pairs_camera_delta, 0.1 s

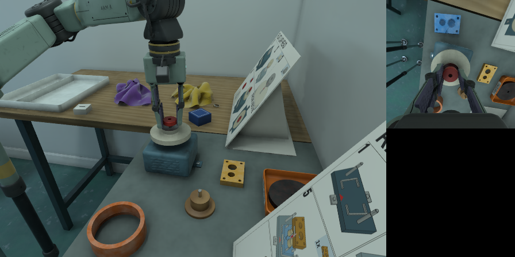R -56 -27 557, 2 87 50, 100 -2 1, 32. Base. Camera 1185, -1 -87 -50

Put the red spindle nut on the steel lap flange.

position x=+1 y=+1 z=+0 rotation rx=+0.3 ry=+24.1 rz=+14.1 grip=-8 | base forward=+0 left=+0 turn_left=+0.0
